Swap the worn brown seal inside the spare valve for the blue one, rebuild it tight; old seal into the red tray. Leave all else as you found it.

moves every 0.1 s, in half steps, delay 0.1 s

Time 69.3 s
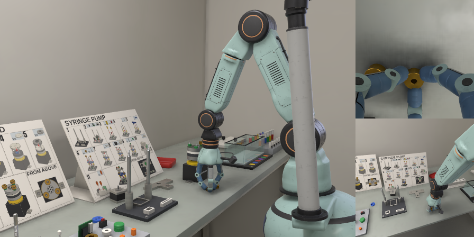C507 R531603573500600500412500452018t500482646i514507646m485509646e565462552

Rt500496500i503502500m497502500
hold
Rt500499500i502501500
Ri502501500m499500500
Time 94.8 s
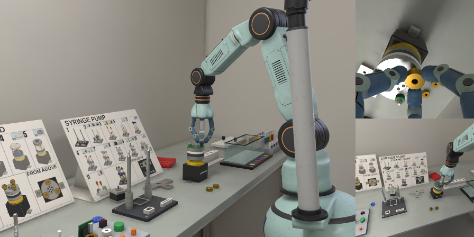C507 R526567611501600500582500443018t500483646i514508646m485508647e575460554

R500498500500450500500
R500498500498406500500m512494494
R500498500498388500500i489493494m513495493
R500498500500384500500t500509496i488492493m515494493
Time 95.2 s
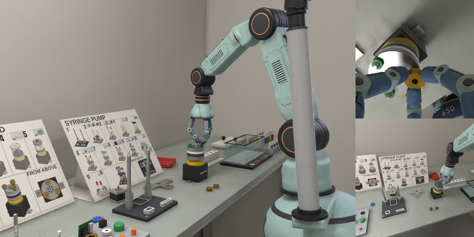C507 R526567611500600500600500497017t500483646i514509646m485508646e574460555

R500498500500382500500t500511495i486491492m516493491
R500498500500382500500i485491491m517492491
R500498500500380500500
R500496500500382500500
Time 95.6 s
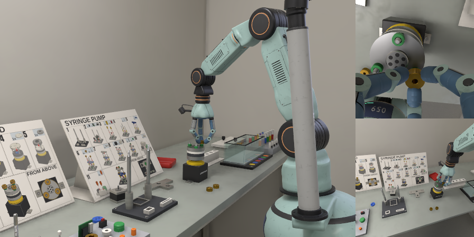C507 R526567611500600500565500576016t500484646i514508646m486508646e575460554

R498496500500382500500
R498496500500382500500
R500496500500384500500
R500496500500382500500
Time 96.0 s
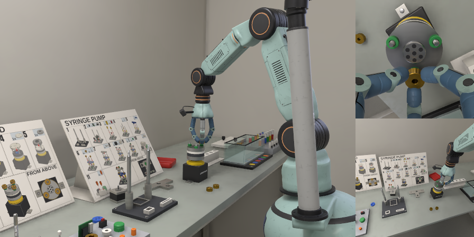C507 R526567611500600500482500598016t500484646i514508646m486508646e575459554

R498496500500382500500
R498496500500382498500
R500496500500382498500
R500496500500382500500i486490491m517494491
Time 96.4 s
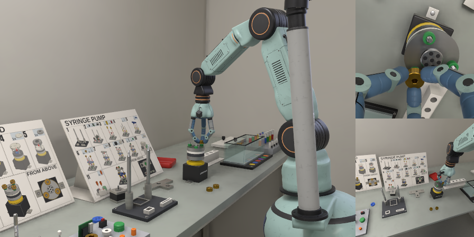C507 R526567612501600500412501548016t500484646i514508646m486507646e574460554

R500496500500382500500
R500496500500382500500
R500496500500382500500
R500494500500382500500
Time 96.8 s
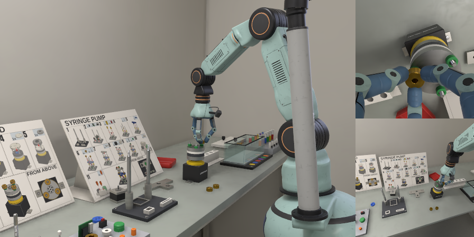C507 R526567612500600500407500463016t500484646i515508646m486508646e575459554

R500494498500382498500
R500494500500384498500
R500494500500384500500
R500494500500382500500
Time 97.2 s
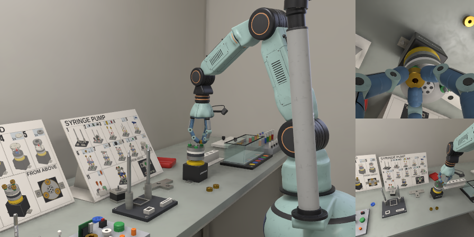C507 R526567612500600500469500405017t500484646i515508646m487508646e575460554

R502494500500382500500i484491491m515492492
R502500500500390500500
R500500500500432500500
R500500500500476500500
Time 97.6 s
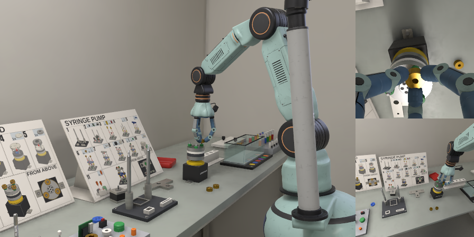C507 R526566612500600500541500409016t500484646i515507646m487508646e575459554

Rt500509495i486494492m512494493
Rt500507496i488495494m509495495
R500498500
R500490500t500507497
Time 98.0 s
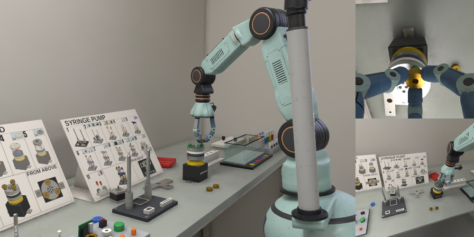C507 R526566612500600500543500410017t500484645i515508646m486508646e575459554

R500480498m510495495
R500474498
R500476500
R500484500
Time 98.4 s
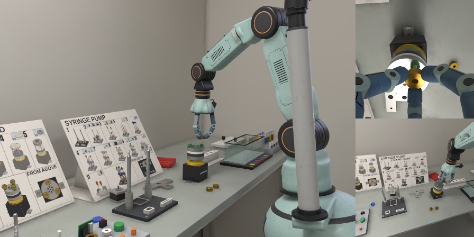C507 R526561611500600500543500410017t500483646i515508646m486508646e576459552

hold
R500500500
hold
R500500498500502498500
R497498480500514500500
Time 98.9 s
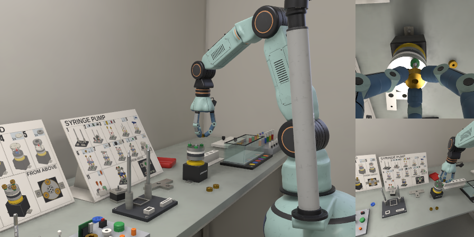C507 R526560611501600500542500409017t500483646i515508646m486508646e576458552

R491498457500528500500
R486498429500544500500
R482496412500556500500t500508497i487494494m511494495
R481496402500562500500t500509496i486493493m513493494
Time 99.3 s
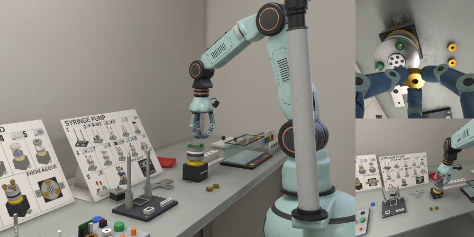C507 R523560597501600501513500401017t500483646i515508646m486508646e580456546

R481498402498566500500t500511495i484492491m514493492
R480514406498574500500m515492492
R483534416498580500500
R488564443498580500500
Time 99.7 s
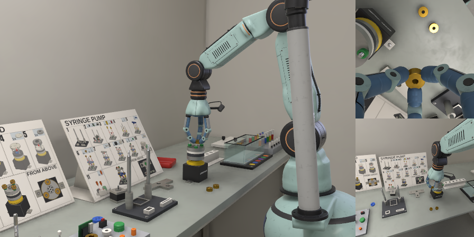C507 R519563577501600501459501409016t500484646i514508646m486508646e584455540

R495586470499576502500
R498598490499570502500
R500600498500562500500
R500600500500544500500
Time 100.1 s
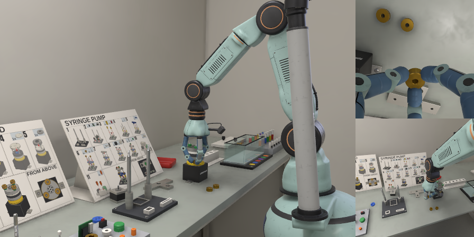C507 R519583573501600500419501442016t500484646i514508646m486508646e573458546

R500594500500526502500
R500576500500512502500
R502554500
R502534500
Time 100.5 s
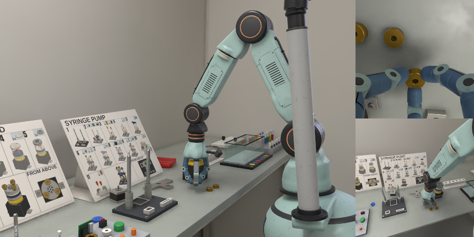C507 R519600573501600500412501452016t500484646i514508646m486508646e561464552

R500522500t500508496i488493493m512495494
R500510500t500503499i496498498m504498498
Rt500499500i501501500m499500500
Rt500497500i502502500m497501500
